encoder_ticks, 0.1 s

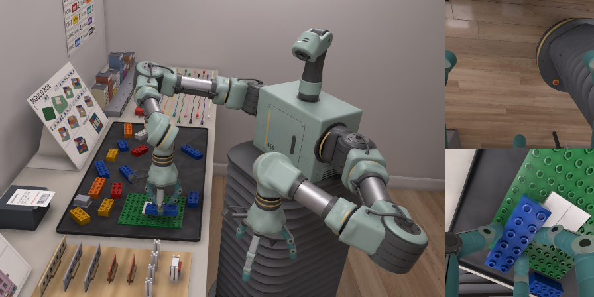R joints 102 31 -108 113 -111 88 -2, 447 -115 59, 2 3 -100, -56 -83 -3, 35, tips 0 -29 146, 19 14 145, -20 14 145. L joints 92 58 -78 130 -124 124 -60, 372 258 133, 0 0 -100, 0 -100 0, 142, tips 0 82 147, 71 -41 147, -71 -41 147. Torso joints 259. Base. Camera 926 828 843, -52 -71 -48, -83 55 8
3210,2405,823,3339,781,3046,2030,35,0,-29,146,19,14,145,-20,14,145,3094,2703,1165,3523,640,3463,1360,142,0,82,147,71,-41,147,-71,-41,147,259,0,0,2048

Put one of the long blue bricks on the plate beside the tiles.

3208,2404,822,3338,780,3046,2031,20,0,-19,143,15,9,143,-15,9,143,3094,2703,1165,3523,640,3463,1360,142,0,82,147,71,-41,147,-71,-41,147,259,0,0,2048
